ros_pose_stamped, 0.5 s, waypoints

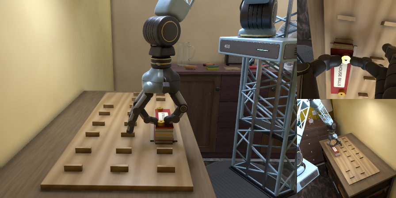R 674 231 72, -1 0 -100, 93 -38 0, 17, tips 0 -22 157, 30 95 176, 0 18 159, -30 94 176. Base. Camera 1015 879 367, -40 -87 -28, -91 42 0
pose: {position: {x: 0.6741, y: 0.2313, z: 0.0716}, orientation: {x: 0.831, y: 0.557, z: -0.004, w: 0.000}}
gripper: {position: 0.0168}
thumb: {thumb_x: 0.0000, thumb_y: -0.0225, thumb_z: 0.1571}
index: {index_x: 0.0303, index_y: 0.0946, index_z: 0.1758}
middle: {middle_x: 0.0000, middle_y: 0.0176, middle_z: 0.1591}
ring: {ring_x: -0.0303, ring_y: 0.0942, ring_z: 0.1763}
base: {forward: 0.0000, left: 0.0000, turn_left: 0.000}

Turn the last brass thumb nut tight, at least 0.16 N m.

pose: {position: {x: 0.6727, y: 0.2330, z: 0.0713}, orientation: {x: 0.991, y: 0.134, z: -0.005, w: 0.002}}
gripper: {position: 0.0147}
thumb: {thumb_x: 0.0000, thumb_y: -0.0235, thumb_z: 0.1572}
index: {index_x: 0.0303, index_y: 0.0948, index_z: 0.1757}
middle: {middle_x: 0.0000, middle_y: 0.0166, middle_z: 0.1592}
ring: {ring_x: -0.0303, ring_y: 0.0943, ring_z: 0.1762}
base: {forward: 0.0001, left: 0.0000, turn_left: 0.000}
